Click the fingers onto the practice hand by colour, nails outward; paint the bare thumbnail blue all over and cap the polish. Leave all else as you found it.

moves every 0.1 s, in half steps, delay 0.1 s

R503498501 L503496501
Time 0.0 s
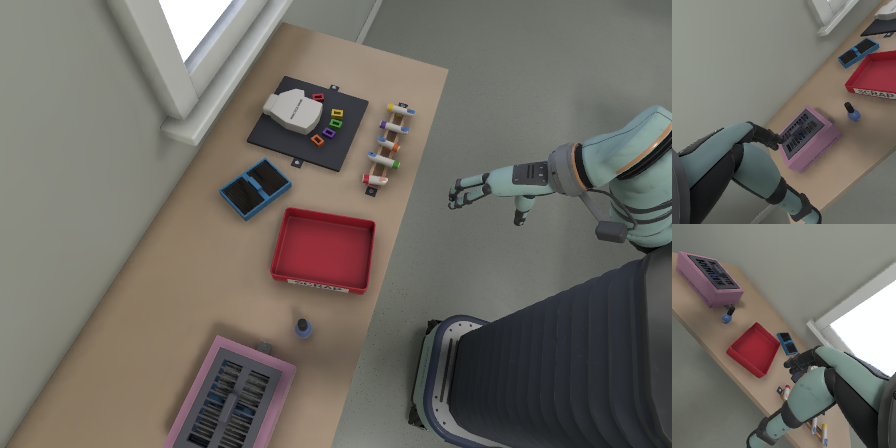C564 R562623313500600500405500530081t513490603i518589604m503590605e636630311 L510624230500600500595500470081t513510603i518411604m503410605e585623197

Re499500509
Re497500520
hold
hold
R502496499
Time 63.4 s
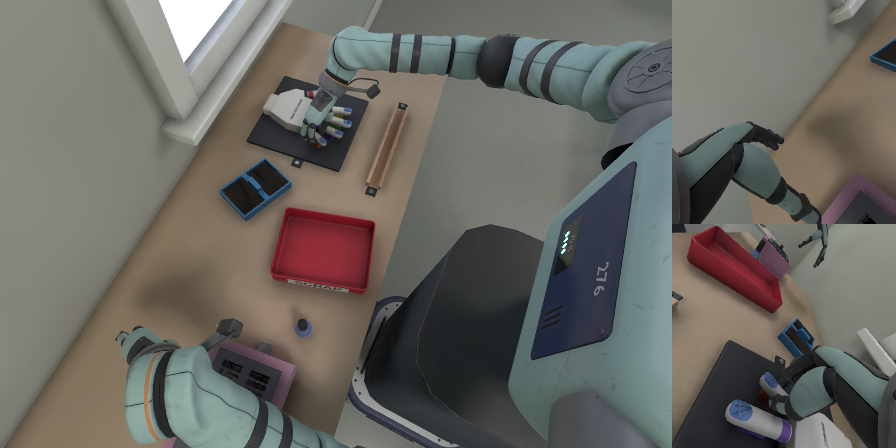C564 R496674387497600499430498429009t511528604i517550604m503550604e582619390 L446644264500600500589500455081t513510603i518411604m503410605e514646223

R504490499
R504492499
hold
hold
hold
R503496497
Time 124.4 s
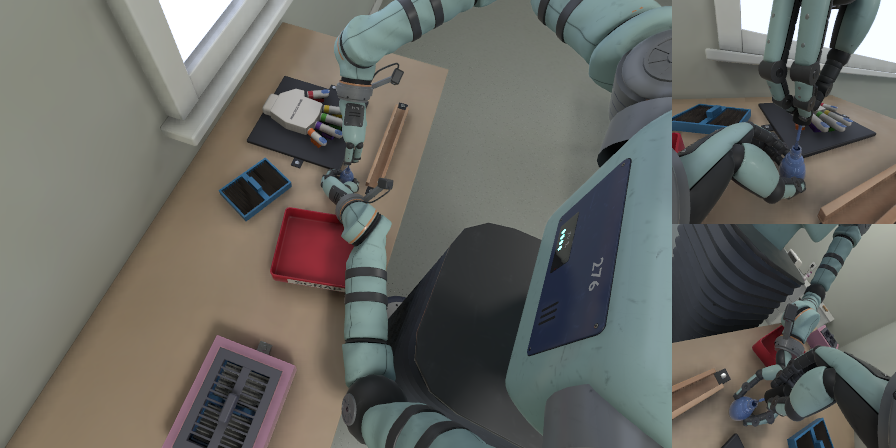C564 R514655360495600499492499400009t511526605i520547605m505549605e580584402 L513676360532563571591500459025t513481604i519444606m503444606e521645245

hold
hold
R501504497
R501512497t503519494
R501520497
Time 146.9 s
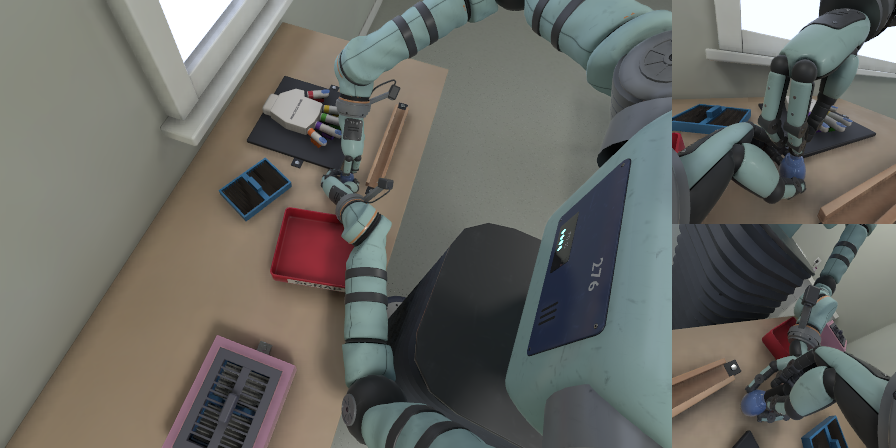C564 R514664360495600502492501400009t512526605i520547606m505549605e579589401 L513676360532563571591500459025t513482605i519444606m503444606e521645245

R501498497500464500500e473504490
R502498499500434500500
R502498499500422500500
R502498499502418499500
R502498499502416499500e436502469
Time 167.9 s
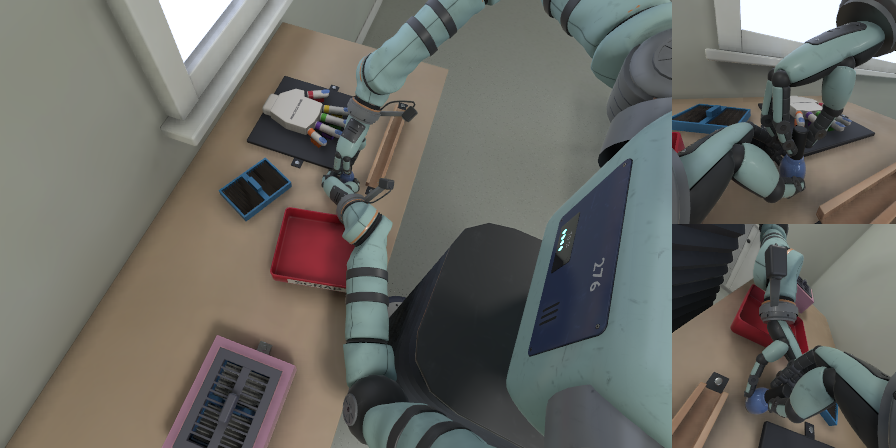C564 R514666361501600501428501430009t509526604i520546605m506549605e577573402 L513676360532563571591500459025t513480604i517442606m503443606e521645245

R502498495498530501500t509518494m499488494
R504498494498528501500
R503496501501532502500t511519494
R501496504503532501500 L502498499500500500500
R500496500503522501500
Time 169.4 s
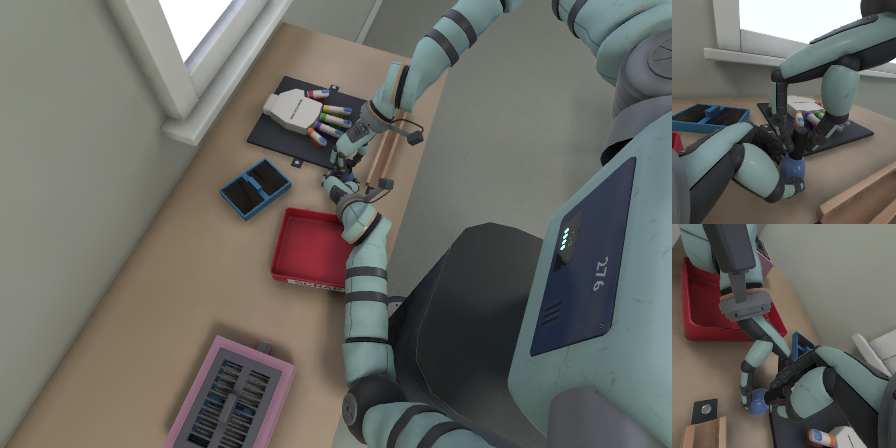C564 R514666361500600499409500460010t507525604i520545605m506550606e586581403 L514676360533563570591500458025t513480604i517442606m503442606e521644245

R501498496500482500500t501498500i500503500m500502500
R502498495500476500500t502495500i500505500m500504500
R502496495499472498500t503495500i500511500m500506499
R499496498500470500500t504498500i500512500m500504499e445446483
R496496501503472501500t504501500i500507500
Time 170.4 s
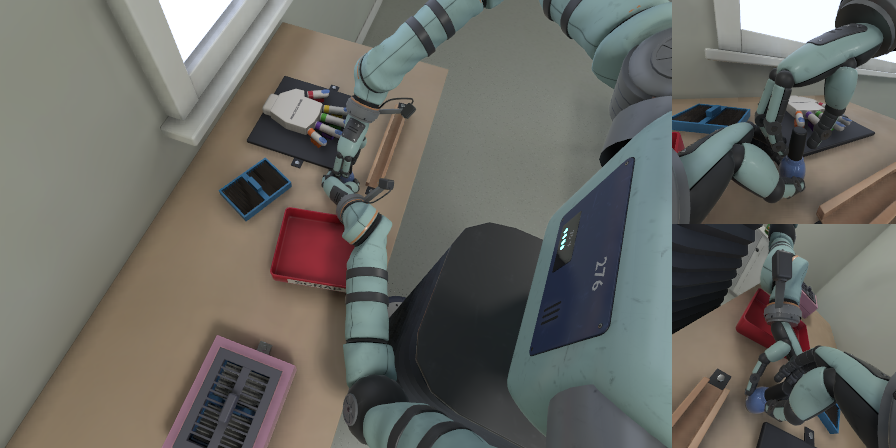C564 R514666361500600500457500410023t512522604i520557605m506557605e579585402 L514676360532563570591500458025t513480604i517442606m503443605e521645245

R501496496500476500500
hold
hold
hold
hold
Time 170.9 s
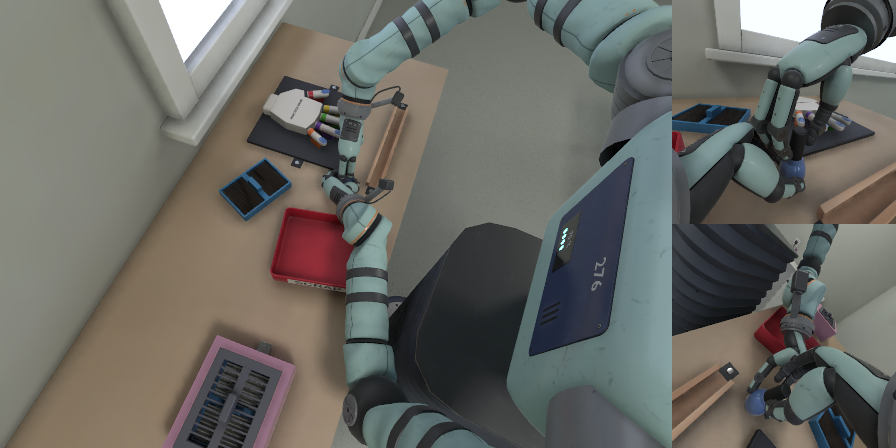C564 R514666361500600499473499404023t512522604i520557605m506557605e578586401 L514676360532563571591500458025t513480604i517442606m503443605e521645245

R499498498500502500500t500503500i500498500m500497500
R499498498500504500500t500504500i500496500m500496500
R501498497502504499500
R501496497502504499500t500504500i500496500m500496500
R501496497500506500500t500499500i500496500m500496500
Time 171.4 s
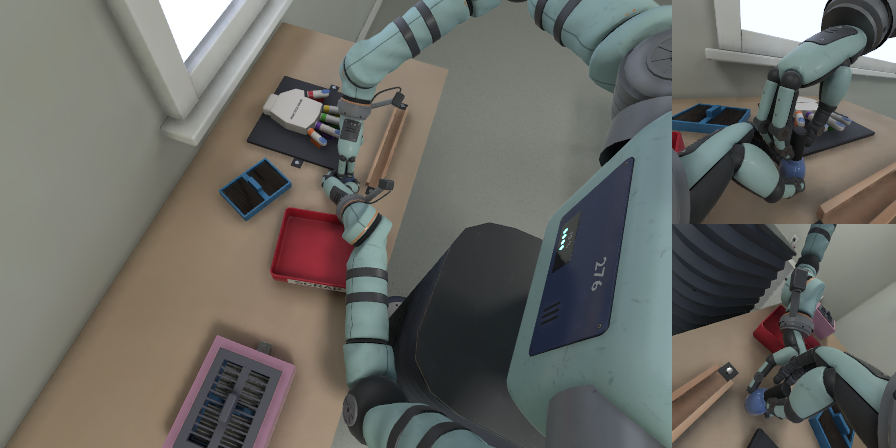C564 R514666361501600500471500404016t512525604i520554605m506553605e578585401 L513676360532563571591500458025t513480604i517442606m503443605e521645245

R501496497500508500500i500496500m500496500
R501496497500520500500i500496500m500496500e506488504
R499498498501536502500i500496500m500501500
R499498498500542500500t501500500i500496500
R502496499500542500500t501505499i499499499m500497499
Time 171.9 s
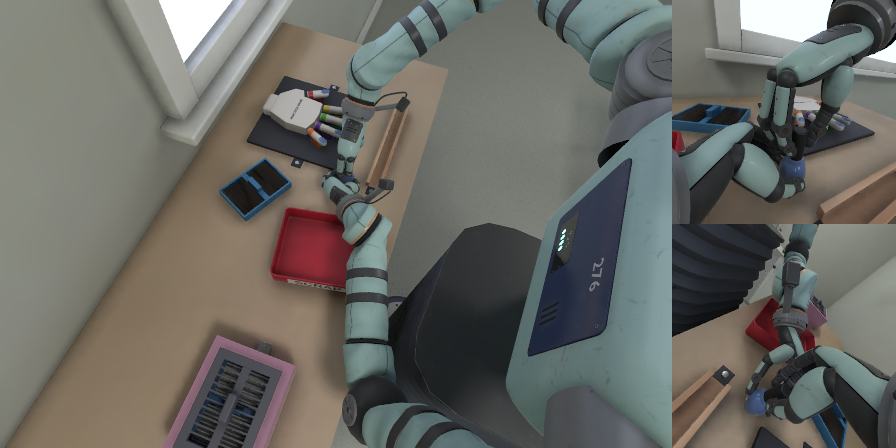C564 R514666360500600500451500413014t512523604i520549605m506551605e580582402 L513676360533563571591500458025t513480604i517442606m503443605e521645245

R502498499500542500500t502512497i499496498m499493498
R499498498502542499500t502516495i498494497m499491497e484456497
R499498498502538499500t502513496m499493497
R501496497500534500500m500492497e476462492
R502498495500534500500t503513496m500492496
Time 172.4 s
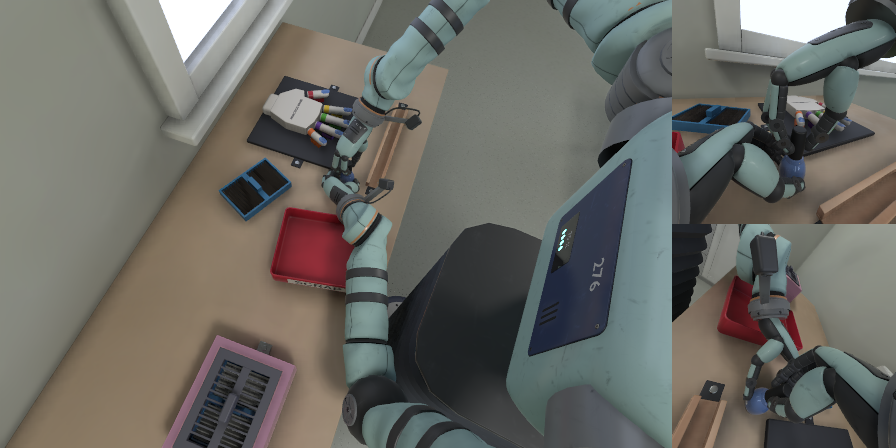C564 R514666361501600500422501437010t511527604i520547604m505550605e577571401 L513676360533563571591500458025t513480604i517442606m503443605e521645245

R501498496500538500500t504515495i499494498m500490496
R499496503501534502500t506517494i499494498m499489495
R499496504501518502500t507518494i499494498
Rm498488494
Rt508518494
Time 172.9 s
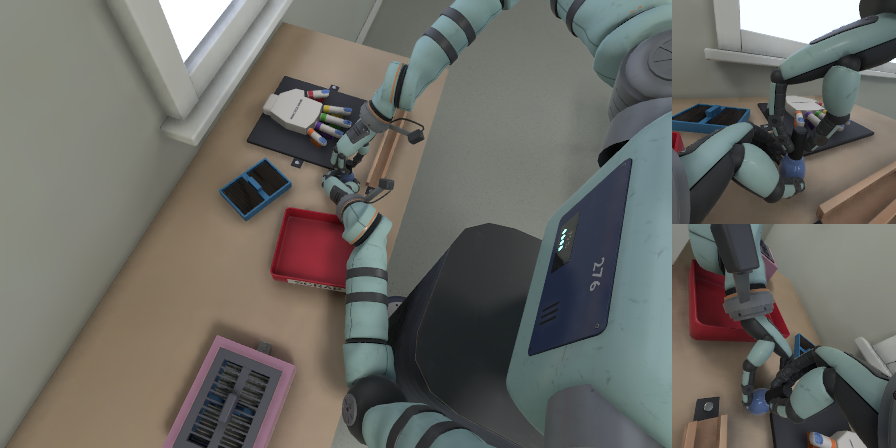C564 R514666361500600499409500458009t509527604i520546604m506550606e585580404 L514676360533563570591500458025t513480604i517442606m503442606e521645245

hold
Rt505510497i499497499m500493497
Rt500501500i500499500m501500500
Rt500499500i500501500m501501500
Rt500498500i500502500m500502500
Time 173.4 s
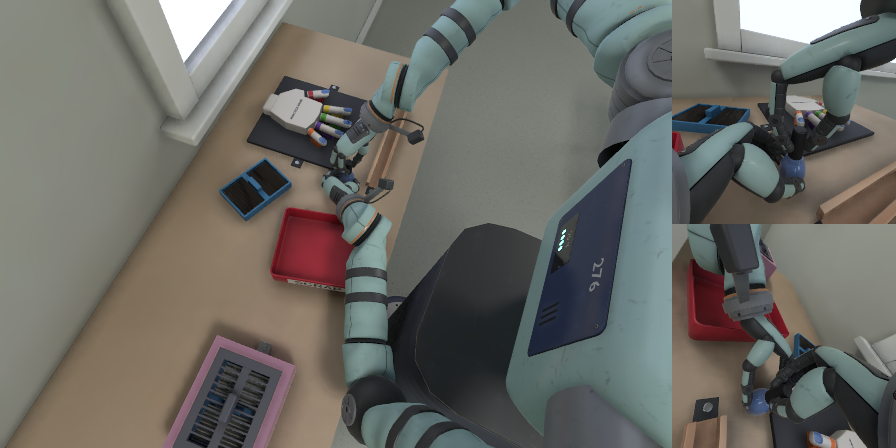C564 R514666361500600499409500458010t508526604i520546605m505551606e585580404 L514676360533563570591500458025t513480604i517442606m503443606e521645245

Rt501498500i500503500m500502500
Rt501498500i500503500m500502500
Rt502496500i500509500m500505499
Rt503498501i500511501m500504500
Ri500511501m500503500
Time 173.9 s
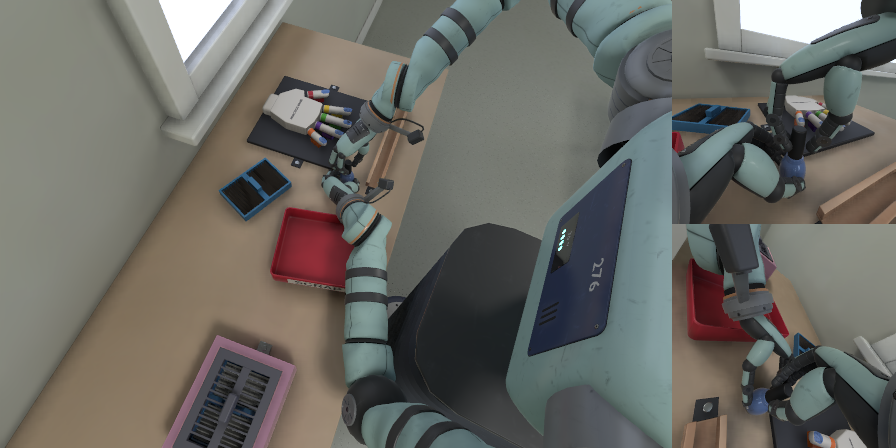C564 R514666361500600500409500458019t509522604i520552604m505555605e585580404 L513676360533563570591500458025t513481604i517442606m503443605e521645245

Rt503500500i500504500
Rt502500500i500499500
hold
R501498496497498497500
R502498495491492493500
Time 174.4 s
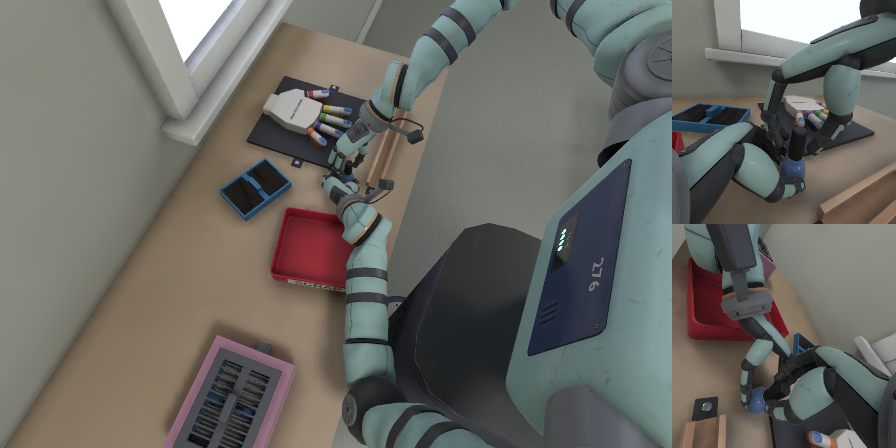C564 R514666361500600499409500458023t512522604i520557605m505557605e584580403 L514676360533563571591500458025t513481604i517442606m503443605e521645245

R500496500488490489500
R496496506487490488500e472478493
R495498504482486485500
R499498498474478480500
R499496498469474479500
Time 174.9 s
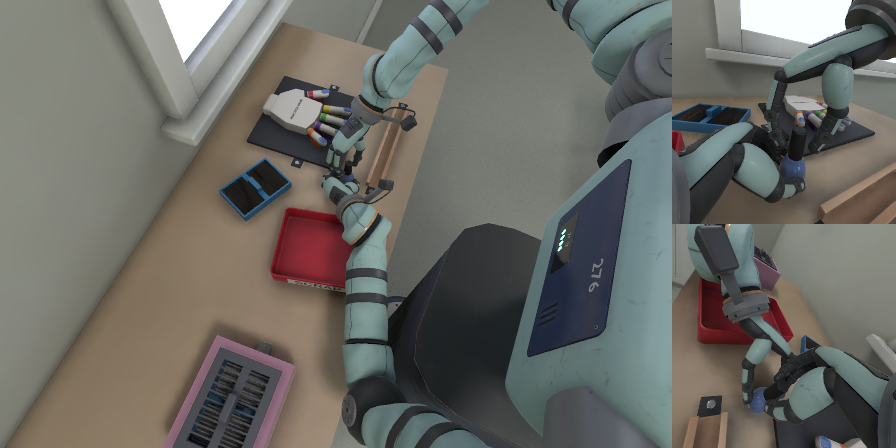C564 R513666361514598486415505447023t512522604i520557605m505557605e580580402 L513676360533563571591500458025t513481604i517442606m503443605e521645245

R496496499464472475500
R494496500460470471500e462576477
R495496498463470473500e460578470
R499498498471476478500e459564468
R502498499483486487500
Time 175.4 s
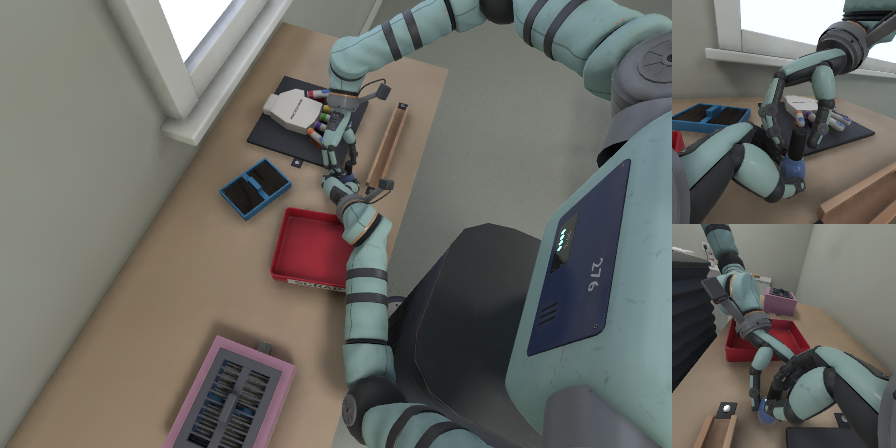C564 R513666361543582463433501425023t513522604i520557605m505557605e572599396 L513676360533563571591500458025t513481604i517442606m503443605e521646245

hold
hold
hold
R501496497
hold
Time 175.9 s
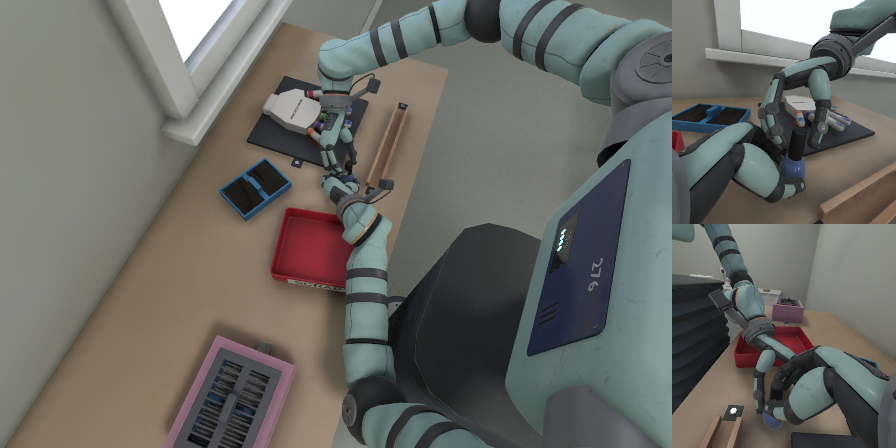C564 R513666361547579460436499423023t513522604i520557605m505557605e570600395 L513676360532563571591500458025t513481604i517442606m503443605e521645245

Rt500505500i500496500m500494500
hold
Rt500505500i500496500
Rt500504500i500495500m500494500
Rt500499500m500499499
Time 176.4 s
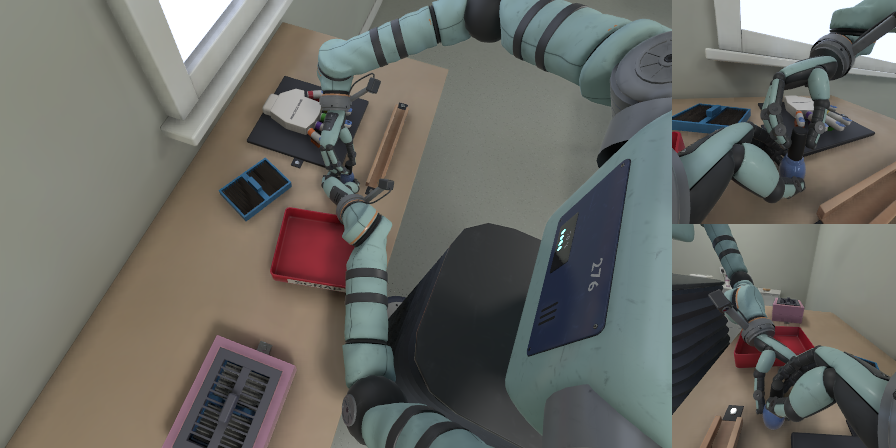C564 R513665361547579460436499423015t513525605i520553605m505552606e570600395 L513676360532563571591500458025t513481604i517442606m503443605e521645245

Ri500495500
Ri499495500m500500499
Rt501514496i499496498m500493497
Rt502524491i498491496m499488495
hold
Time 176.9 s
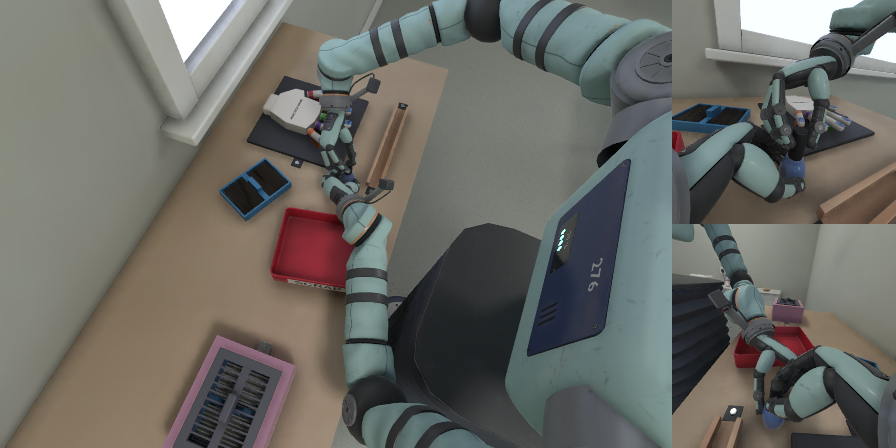C564 R513665361547579460436500423011t513526604i520549605m505551605e570600395 L513676360533563571591500458025t513481604i517442606m503443605e521645245

Rt503524490i497489495m499487494
Re501510496
Rt502523491
Re501510497
R502498499502508499500e513516502
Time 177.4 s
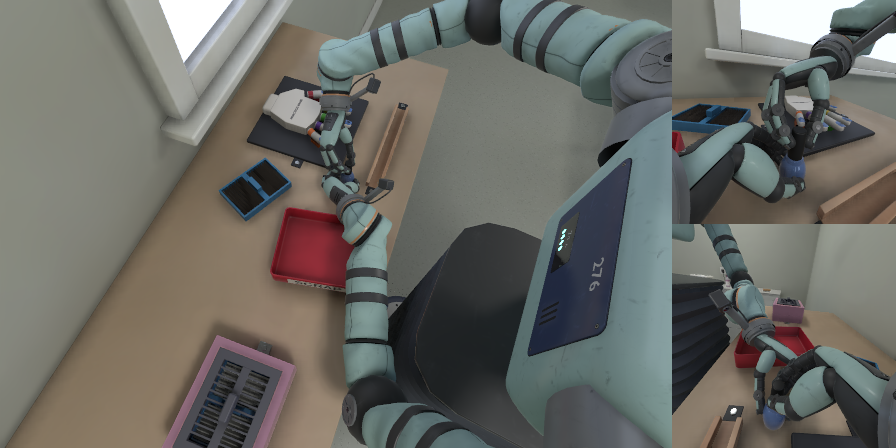C564 R513665361547579460436499423010t513527604i519549605m505550605e571602395 L513676360533563571591500458025t513481604i517442606m503443605e521645245

R502498499502526499500e541520509
R504498501500542500500t503526488i498488495m500486493e560522513
R505498502500546500500t504529486i498486494m499484492
R505498502500546500500t505532484i498485493m499482491
R504498501498546501500t506531484
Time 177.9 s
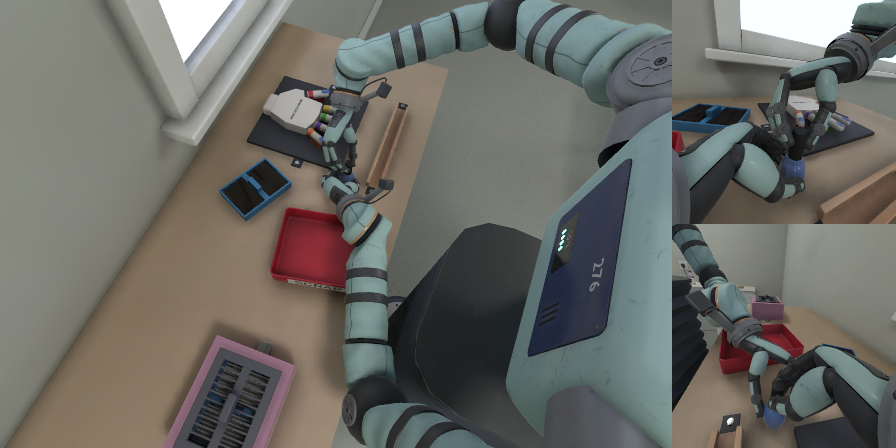C564 R514665361534579449416500446009t510528604i519549605m508551605e586604399 L514676360533563570591500458025t513480604i517442606m503443605e521645245

R504498499498546501500m496481490
R504500501500546500500t509529485m499480488
R503500501500538500500 Lm500510496
R501500497498520501500t511528486m497478487
R499500498
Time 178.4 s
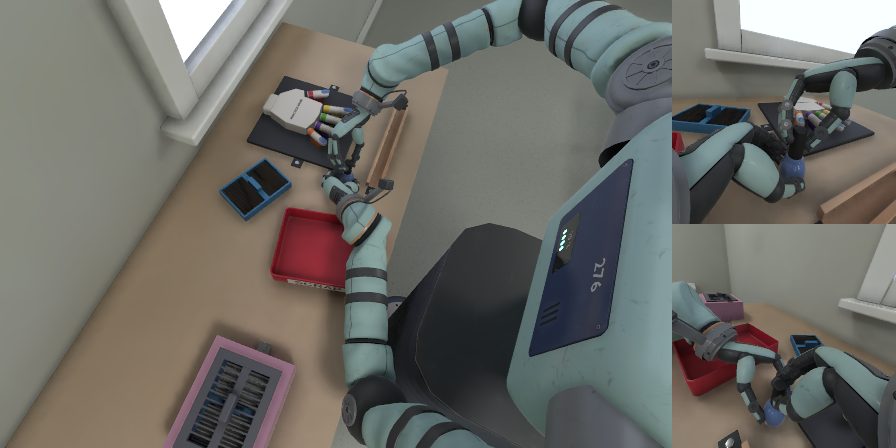C564 R514665362512579440402500480007t507531602i521548605m507553607e597602401 L513676360533563570591500458025t513480604i517442606m503442606e520645245

R499500498500502500500
R499500498
Rt513528486
R501498497500500500500
hold
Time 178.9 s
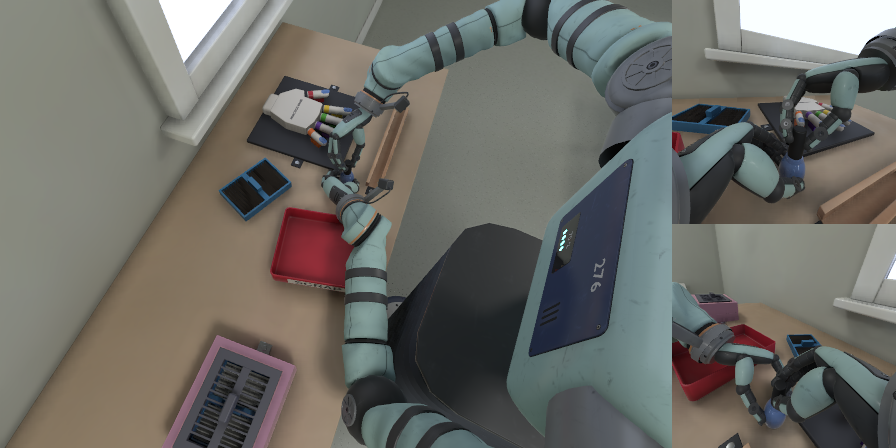C564 R514665361512579439402500481007t507531602i521548605m504553606e597602401 L513676360533563570591500458025t513480604i517442606m502442606e520645245

R499498498t514528486i496485493
hold
R501498497500500500500
hold
Rt516528486i499483492m500477486
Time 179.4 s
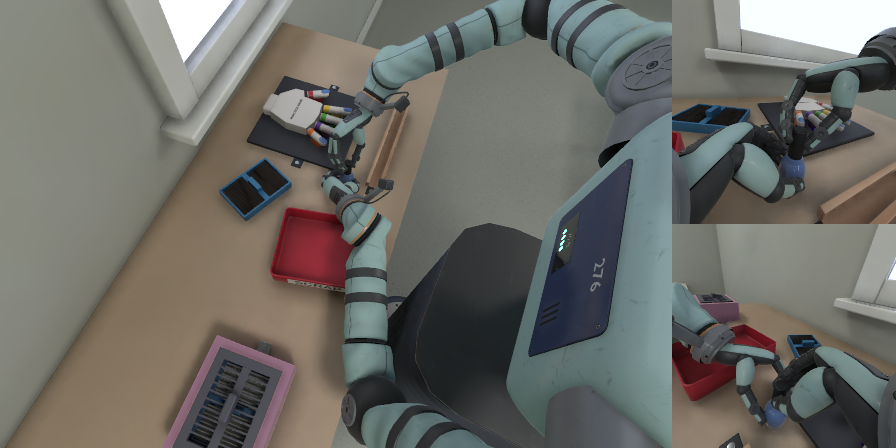C564 R514665361512579440402500480008t507530603i518549605m504553606e597602401 L513676360533563570591500458025t512480604i517442606m502442606e520645245

hold
Rt513522491i498487495m500482490
Rt503508498i495496499m499494498
Rt498500500i494503501m499501501
Rt499499500i497502500m499502500
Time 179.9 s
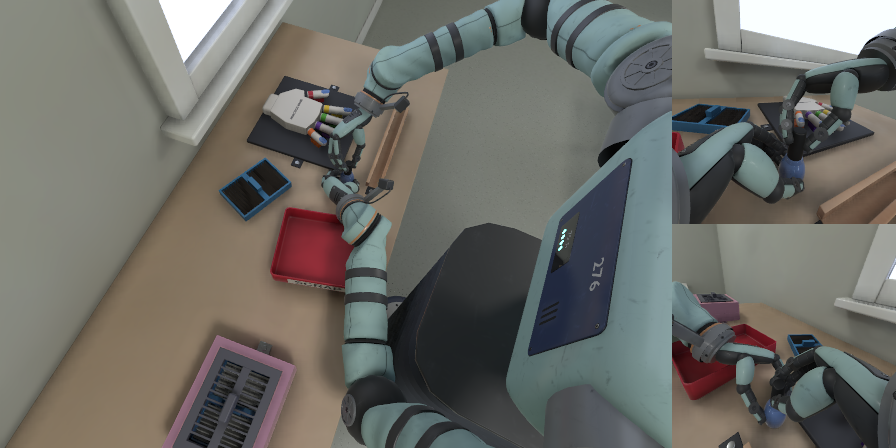C564 R514665361512579440402500480009t507530603i521549605m504553607e597601401 L513676360533563570591500458025t512480604i517442606m502442606e520645245

Rt500498499i498503499m499502499
R500498500i499503499m500502499
Rt502494500i499506500m500504499
Rt505493501i500507500m501503499
Rt505494502i501507500m501501499
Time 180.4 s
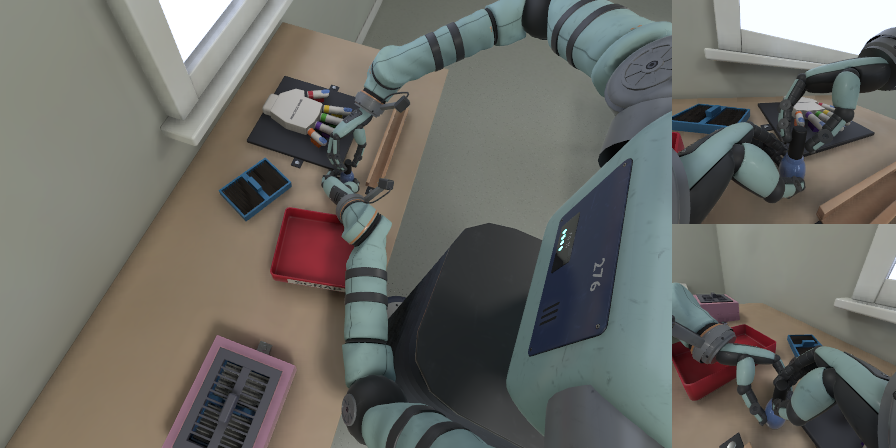C564 R514665361512579439402500481018t507526602i518554605m504557606e597601401 L513676360533563570591500458025t513481604i517442606m502443605e521645245

Rt504497502i502502501
Ri501500500m501499500
R499498498t502500501
R497500499503500501500i500499500
R499498496515494505500
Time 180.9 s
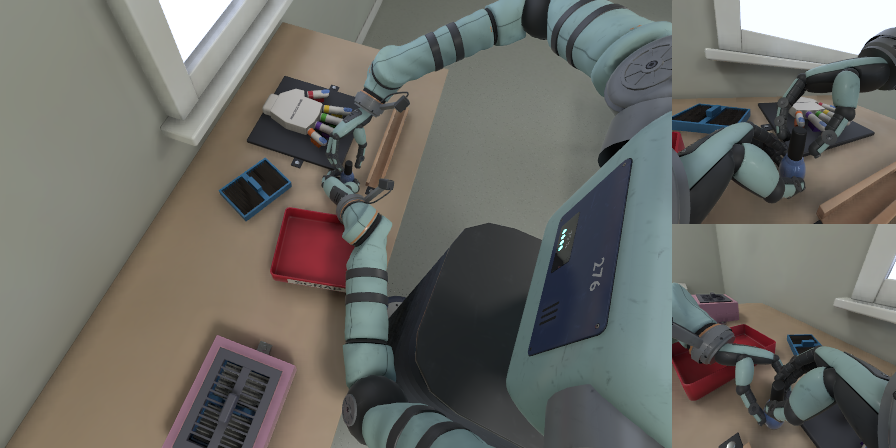C564 R514665362512579440402500481024t512521605i520557605m505558605e597602401 L513676360533563571591500458025t513481604i517442606m502443605e521645245

R500496494527486510500
R501496491539480514500
R500496489546476518500
R503494490549474519500
R503496490548474517500
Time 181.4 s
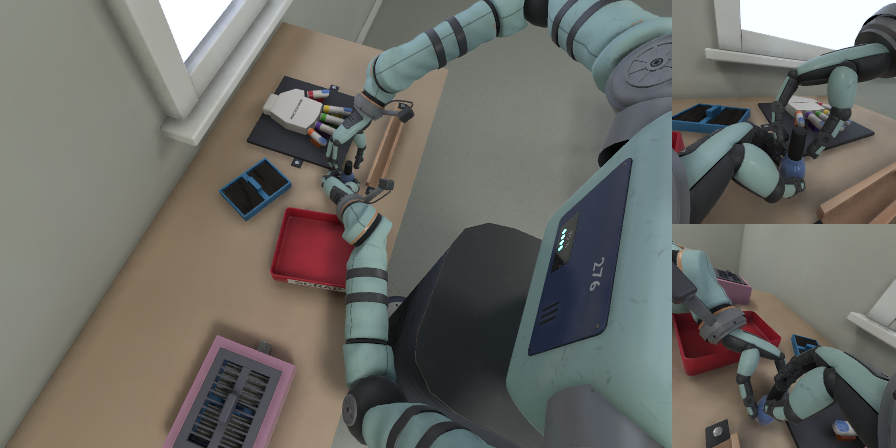C564 R514666361508595470407497464024t513521605i520557606m505557605e594594403 L513676360533563571591500458025t513481604i517442606m502443605e521645245

R501498491543478515500
R502496493534482512500
R501496496520490508500
hold
hold
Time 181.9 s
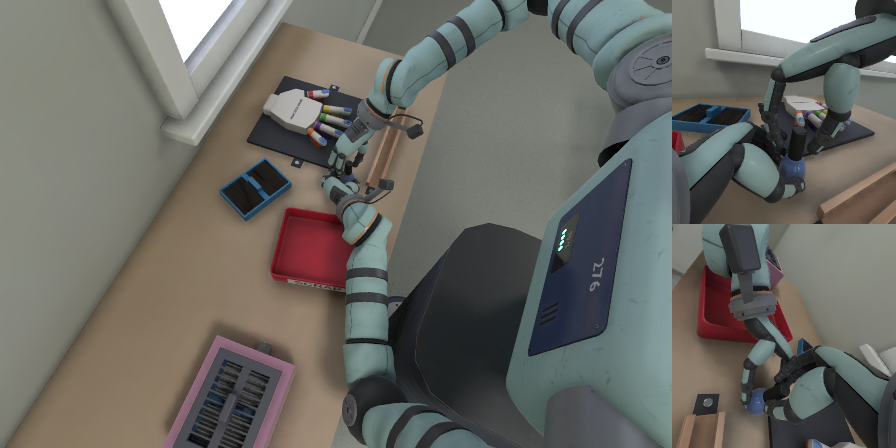C564 R514666361500600500414500450024t513521605i520557606m505557605e593592403 L514676360533563571591500458025t513481604i517442606m502443605e521645245

hold
Rt500506500i500494500m500495500
hold
Rt500506500i500494500m500495500
Rt500501500i500494500m500494500 Lt500474491
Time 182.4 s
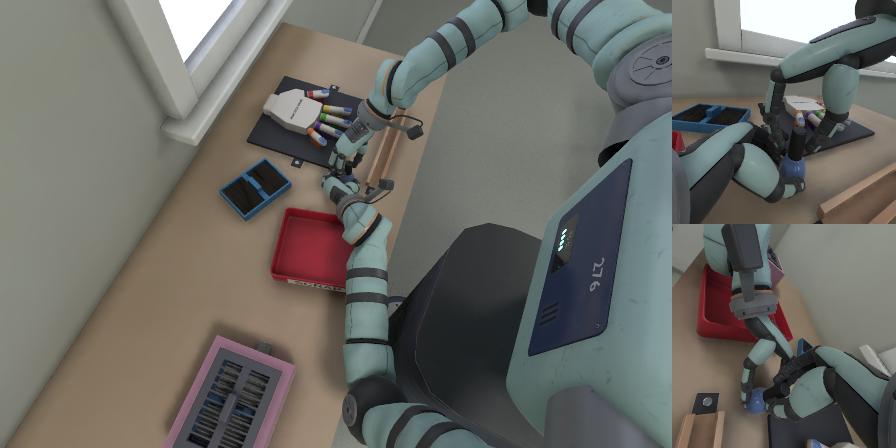C564 R514666361500600500414500450016t513525605i520553606m505553605e593592403 L513676360532563571591500458025t513481604i517442606m502443605e521645245

Ri500494500m500495500
Ri500498499m500494499
Rm500494499
Rt500507498i499496499m500498499
Rt501513496i499493498m500497498
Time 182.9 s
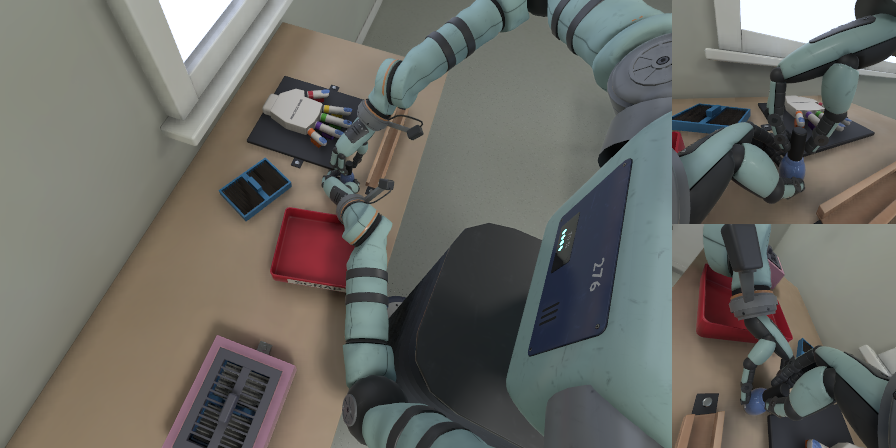C564 R513666361500600500414500450012t513524605i520549606m506548606e593592403 L514676360533563571591500458025t512481604i517443606m502443605e521645245

Rt501515496i499492498m499496498
Rt501513496
Rm499495498
hold
hold
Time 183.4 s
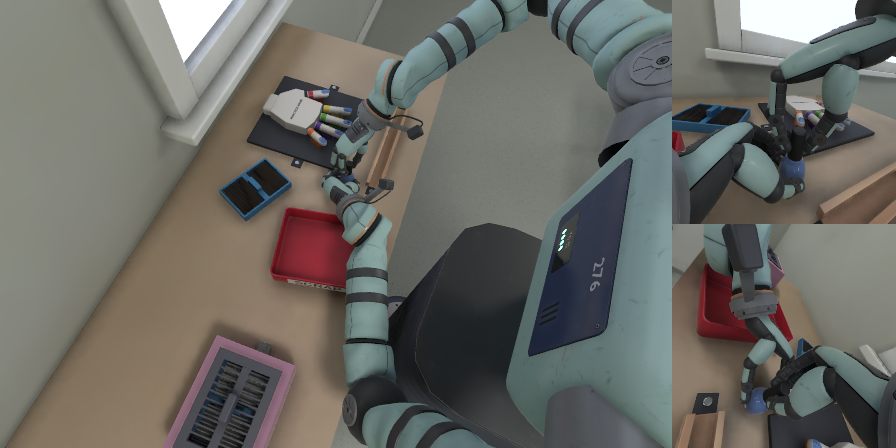C564 R514666361500600500414500450010t513526605i521549606m505548605e593592403 L514676360533563571591500458025t512481604i517443606m502443605e521645245

Lt500486497i500511497m501505498
Lt499500500i500501500m500501500
Lt500501500i500499500m500499500
Lt500501500i500498500m500498500
Lt500501500i500498500m500498500
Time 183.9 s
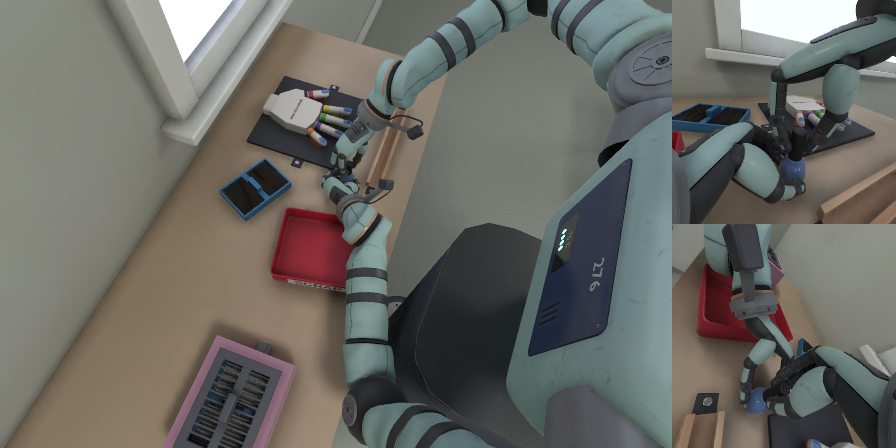C564 R514666361500600500414500450010t513526605i521548606m505548605e593592403 L513676360533563571591500458029t513483605i517441606m502442605e521645245

Lt500502500i500497500m500497500
Lt500507500i500491500m500492500
Lt500508500m501491500
Lt500506500
Lt500502500
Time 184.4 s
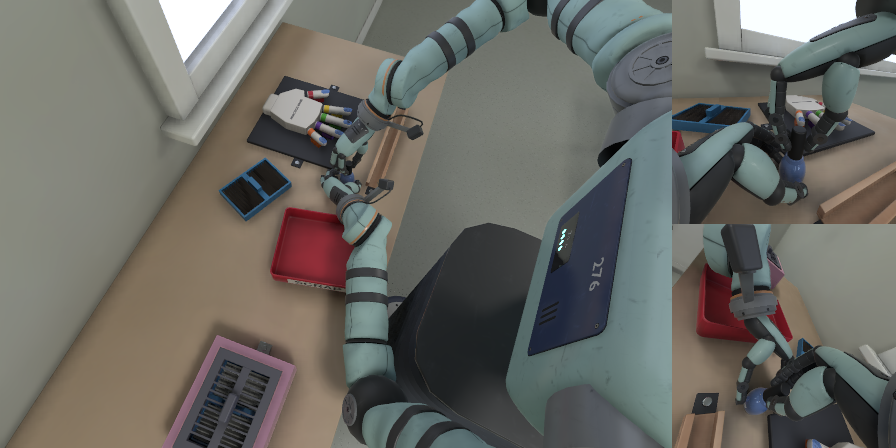C564 R513666361500600500414500450010t512526605i521549606m505548605e593592403 L513676360533563570591500458044t513489605i517432606m503433605e521645245

hold
hold
hold
hold
hold
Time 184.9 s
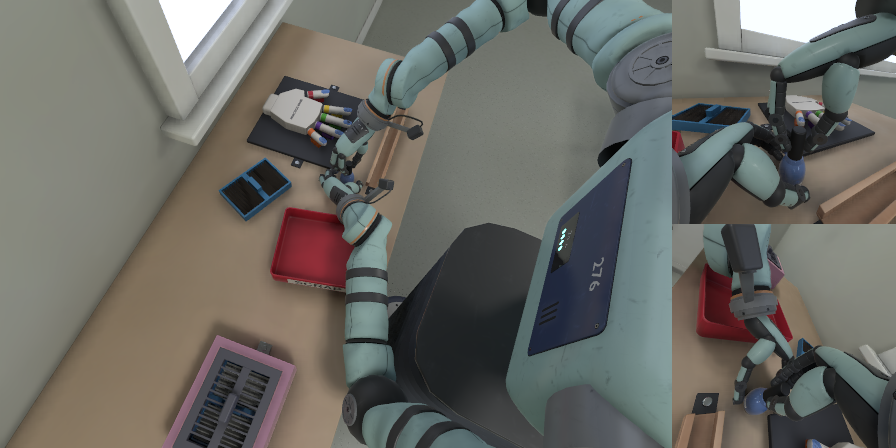C564 R513666361500600500414500450010t512526605i521549606m505548605e593592403 L513676360533563571591500458046t513490605i517431606m503431605e521645245

hold
L499496496
L497492492
L495486485
L492478477
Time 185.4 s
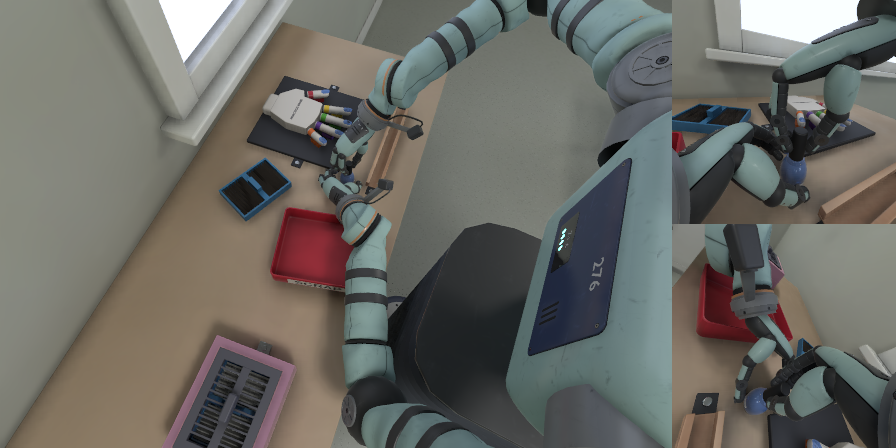C564 R514666361500600500414500450010t512526605i521549606m505548605e593592403 L513675359533563571591500458046t513490605i517431606m503431605e520645243

R501492497i498492498 L489466470
R502484495 L485454463
R502470493 L480442456e468494463
R499454490500498500500 L478434450e462490458
R494448477i498491496m500495497 L471434442497500503500e460484457
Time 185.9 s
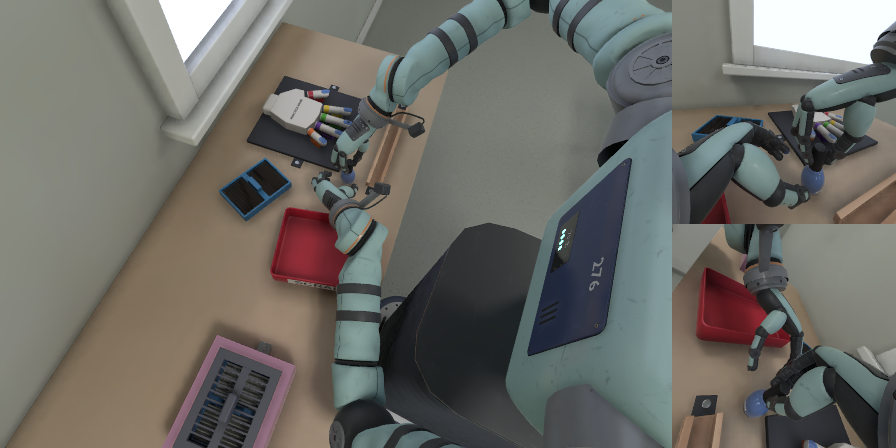C564 R514662360500600500414500449010t512526605i520548606m505548605e593589404 L508664349532563570591500459046t513490605i517431606m503431605e513645233

R490450459t502514496m500494497 L460444435491502505500
R486460437500498500500t502516495i498490496 L448458425484502508500
R481476416500496500500t502517495m500494497 L439472416478502510500
R476484400500496500500 L433480411474502511500e443456439
R474486395500496500500 L430482408473502514500e442448438
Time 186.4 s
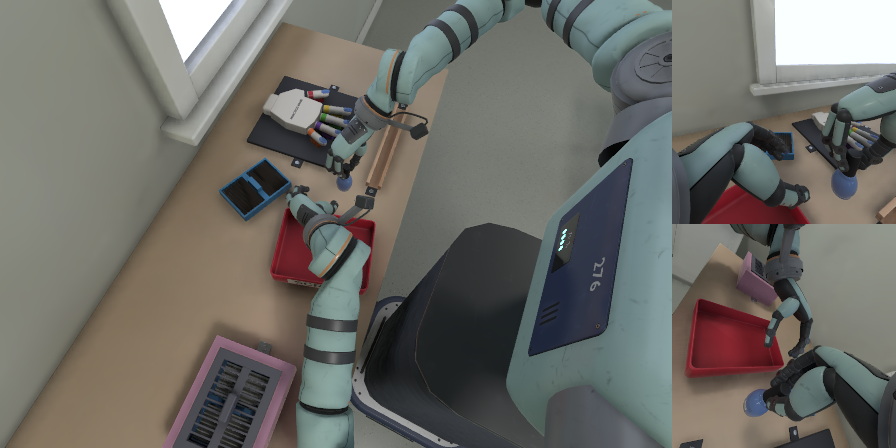C564 R509652344500600500415500447009t512526605i521548606m505548605e582591401 L495653329528574561591500457046t513490605i517431606m503431605e500636218

R473488393500494500500 L428482409473500514500e448444438
R475490392 L428482409473500514500e457440439
R476490394500496500500 L430484408470502512500
R476492394498494501500 L432484409470502512500
R476494394 L432484409473502514500
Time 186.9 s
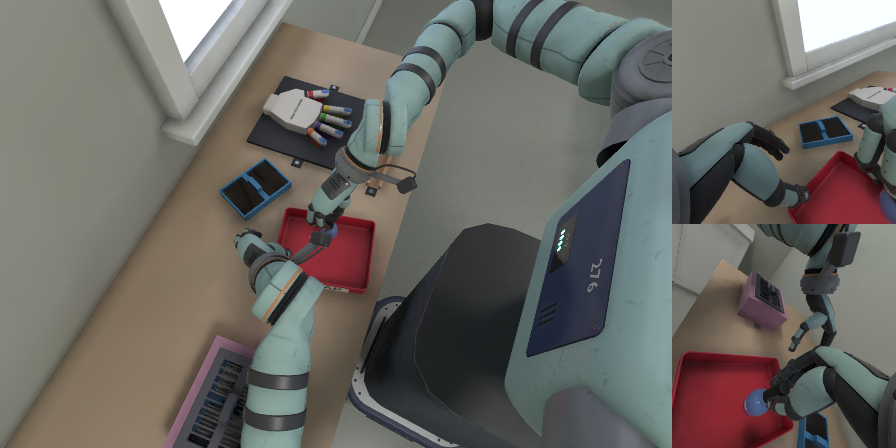C564 R502650315501600500417501444009t512526605i521548606m505548605e558600388 L475650303519590539590500456046t513490605i517431606m503431605e489620200

R476496394501496502500 L431484412473502514500
R476496396501494502500 L431484412473500514500
R478498400 L433484411470500512500
R480508414498496501500 L437486416472500512500
R486522435t503516495i497489496 L439486424475502513500
